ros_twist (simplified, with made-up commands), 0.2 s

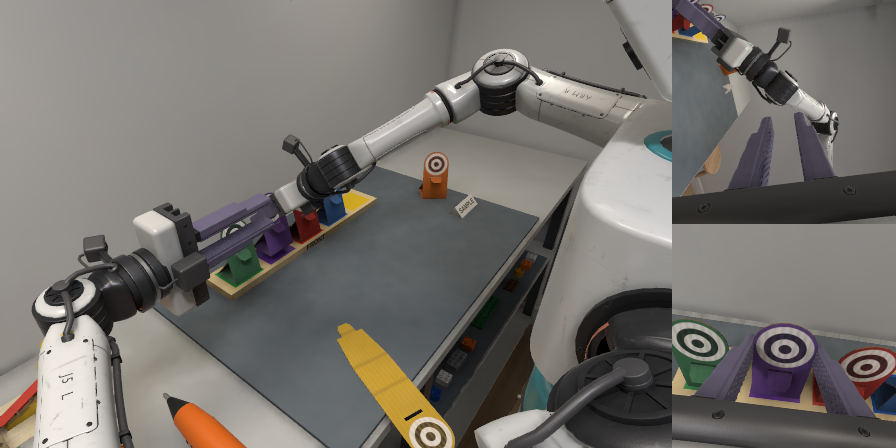R 731 -85 931, 76 0 -65, 1 -100 1, 67. L 520 109 1100, 0 -100 1, 1 1 100, 26. Base. Camera 102 443 1412, 54 -65 -53, -77 -64 -1

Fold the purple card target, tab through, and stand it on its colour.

right_twist: {linear: {x: 0.009, y: -0.003, z: -0.006}, angular: {x: 0.00, y: 0.00, z: 0.00}}
right_gripper: {position: 0.061}
left_twist: {linear: {x: 0.000, y: 0.000, z: 0.000}, angular: {x: 0.00, y: 0.00, z: 0.00}}
left_gripper: {position: 0.026}
cmd_vel: {linear: {x: 0.000, y: 0.000}, angular: {z: 0.00}}
